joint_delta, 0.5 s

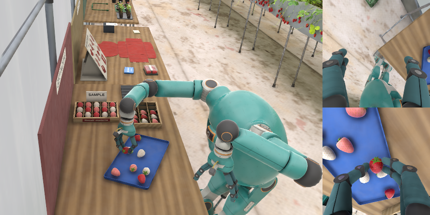R joints 109 42 -63 78 88 -100 112, 573 -70 65, 0 0 -100, 61 -79 0, 27, tips 0 -23 146, 12 20 147, -12 21 147. L joints 140 111 -87 111 -65 110 -21, 377 413 225, 0 0 -100, 59 -81 0, 126, tips 0 75 145, 12 -74 147, -12 -74 147. Torso joints 394. Camera 905 1157 1027, -32 -81 -50, -94 32 8

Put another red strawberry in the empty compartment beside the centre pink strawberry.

R429712546718557494605496t500502499i500499499m500499500 L498500498501499497499500 T501
